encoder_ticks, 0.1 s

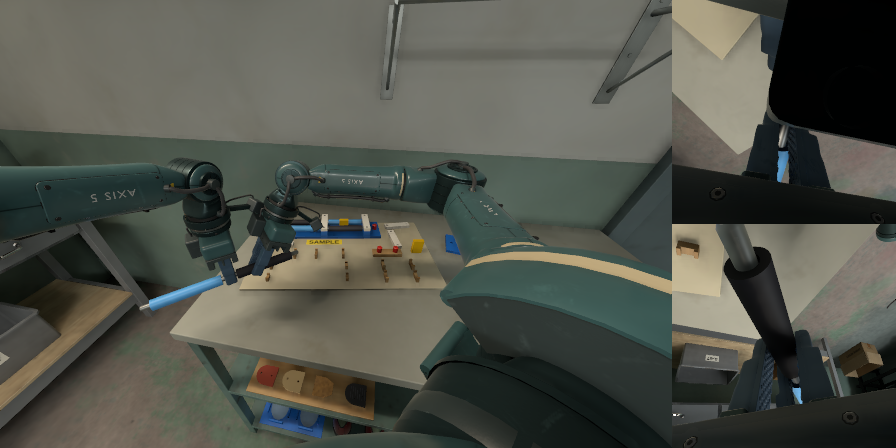R joints 86 55 -84 104 -74 67 146, 472 -150 941, 8 51 -86, -99 17 1, 20. L joints 111 -11 -117 62 -56 75 144, 481 -97 941, 0 1 -100, -99 16 0, 9. Torso joints 341. Base. Head -40 34. Camera 97 -57 1287, 63 -53 -56, -65 -76 0
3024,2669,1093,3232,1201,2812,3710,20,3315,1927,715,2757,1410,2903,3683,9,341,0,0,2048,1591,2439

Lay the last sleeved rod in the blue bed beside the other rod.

3024,2670,1093,3232,1200,2811,3710,0,3316,1927,715,2757,1411,2903,3683,0,341,0,0,2048,1592,2439
